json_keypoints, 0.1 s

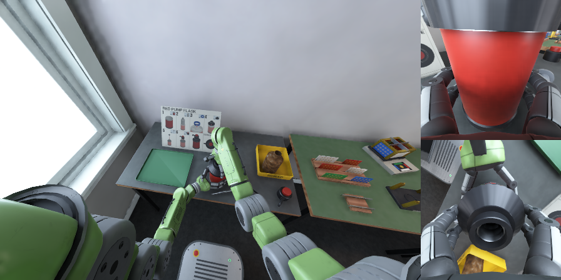R 526 30 153, 0 0 -100, 80 60 0, 107, tips 20 -61 148, 18 62 148, -18 62 147, -18 -61 147. L 526 31 57, 71 -70 -13, -70 -71 0, 103, tips 18 60 148, 18 -59 147, -18 -59 147, -18 60 147. Base. Camera 110 14 854, 65 10 -75, 16 -99 0
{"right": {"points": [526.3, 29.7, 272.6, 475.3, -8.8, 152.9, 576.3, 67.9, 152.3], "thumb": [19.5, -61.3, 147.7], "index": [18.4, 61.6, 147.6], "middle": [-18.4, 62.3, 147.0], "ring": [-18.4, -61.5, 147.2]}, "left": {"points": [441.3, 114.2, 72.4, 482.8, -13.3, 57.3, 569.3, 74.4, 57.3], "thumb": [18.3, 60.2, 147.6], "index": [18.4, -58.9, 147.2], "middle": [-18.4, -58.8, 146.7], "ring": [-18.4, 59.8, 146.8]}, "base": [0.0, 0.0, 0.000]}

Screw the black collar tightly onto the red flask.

{"right": {"points": [525.9, 27.5, 271.8, 471.1, 18.6, 151.5, 581.8, 38.1, 152.1], "thumb": [18.3, -21.6, 146.0], "index": [19.4, 0.6, 139.6], "middle": [-17.4, -0.8, 138.1], "ring": [-17.4, 0.5, 138.2]}, "left": {"points": [440.7, 113.7, 72.3, 487.9, -8.3, 57.4, 563.6, 68.9, 57.2], "thumb": [18.4, 20.0, 145.5], "index": [17.4, 4.1, 134.2], "middle": [-19.4, 1.3, 134.7], "ring": [-19.4, -0.2, 135.8]}, "base": [-0.1, 0.1, 0.000]}
